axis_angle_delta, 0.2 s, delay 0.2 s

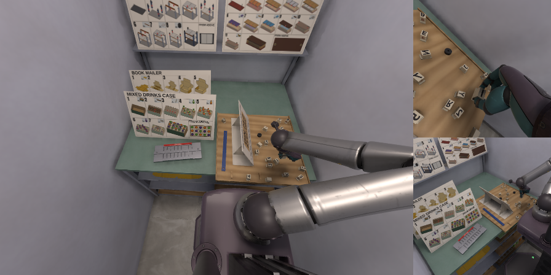R 368 -230 136, 0 1 -100, 17 -99 -1, 9, tips 15 31 124, 16 64 125, 6 45 63, -10 43 56, -22 42 51. Base. Head 3 57. Camera 11 155 842, 54 3 -84, 5 -100 0

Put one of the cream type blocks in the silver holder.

position: 2.9 11.0 7.0; rotation: 0.12 0.00 0.99 13.7; gripper: 0.0; thumb: 0.2 1.7 -0.5; index: 0.2 -1.7 -0.5; middle: 0.0 0.0 0.0; ring: 0.0 0.0 0.0; little: 0.0 0.0 0.0
base: 0.0 0.0 0.0
